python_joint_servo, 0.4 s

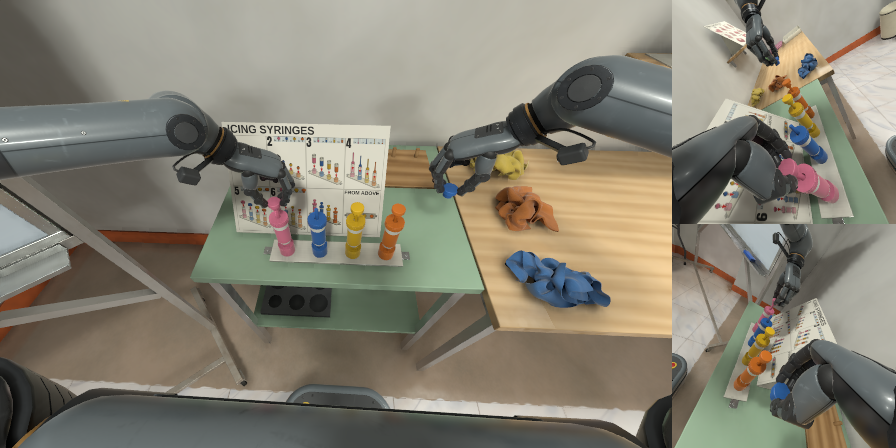R joints 63 93 -53 122 121 -57 -31, 500 -207 254, 0 0 -100, 33 94 0, 21, tips 17 28 123, 25 66 125, 6 65 124, -14 43 57. L joints 83 91 -82 128 114 -43 -23, 489 159 208, 0 -1 -100, -35 94 -1, 21, tips 17 -28 124, 25 -66 125, 6 -64 124, -14 -43 56. Torso joints 651. Base. Camera 125 4 599, 61 3 -79, 5 -100 0
right.servo_j([1.099, 1.628, -0.932, 2.125, 2.105, -0.999, -0.540])
right.gripper.move(0.021)
right.move_thumb(0.017, 0.028, 0.123)
right.move_index(0.025, 0.066, 0.125)
right.move_middle(0.006, 0.065, 0.124)
right.move_ring(-0.014, 0.043, 0.057)
left.servo_j([1.447, 1.585, -1.435, 2.239, 1.983, -0.745, -0.410])
left.gripper.move(0.021)
left.move_thumb(0.017, -0.028, 0.124)
left.move_index(0.025, -0.066, 0.125)
left.move_middle(0.006, -0.064, 0.124)
left.move_ring(-0.014, -0.043, 0.056)
torso.move(0.651)
base.move(0.000, 0.000, 0.000)

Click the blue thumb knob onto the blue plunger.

right.servo_j([1.100, 1.626, -0.932, 2.123, 2.104, -1.000, -0.539])
right.gripper.move(0.006)
right.move_thumb(0.020, 0.046, 0.118)
right.move_index(0.024, 0.056, 0.122)
right.move_middle(0.006, 0.057, 0.121)
right.move_ring(-0.013, 0.043, 0.057)
left.servo_j([1.426, 1.573, -1.446, 2.236, 1.958, -0.723, -0.410])
left.gripper.move(0.005)
left.move_thumb(0.018, -0.052, 0.116)
left.move_index(0.024, -0.054, 0.121)
left.move_middle(0.006, -0.053, 0.120)
left.move_ring(-0.013, -0.042, 0.056)
